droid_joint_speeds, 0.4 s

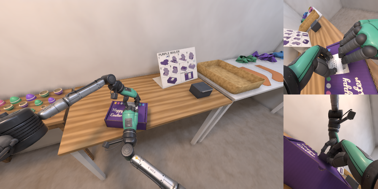R joints 15 4 -56 89 -86 -55 86, 512 68 104, 86 -6 -50, 51 10 86, 0, tips 16 38 125, 21 53 124, 3 51 125, -12 48 121, -27 50 109. L joints 68 29 -67 69 90 -61 -46, 573 61 91, 1 0 -100, -26 97 0, 37, tips 16 -20 125, 21 -72 125, 4 -72 125, -13 -73 121, -28 -75 109. Torso joints 277. Base. Head 0 35. Camera 126 0 561, 76 0 -65, 0 -100 0

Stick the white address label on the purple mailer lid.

[0.00, 0.00, 0.01, 0.03, 0.02, 0.01, -0.03, 0.82, -0.001, -0.029, 0.001, 0.001, 0.027, 0.002, 0.000, 0.032, 0.000, 0.000, 0.037, 0.003, 0.000, 0.029, 0.000, 0.00, 0.00, 0.00, 0.00, 0.00, 0.00, 0.00, 0.65, 0.000, 0.000, 0.000, 0.000, 0.000, 0.000, 0.000, -0.002, 0.002, 0.000, 0.000, 0.000, 0.000, 0.000, 0.000, 0.000, 0.000, 0.000, 0.000, 0.00, 0.00]
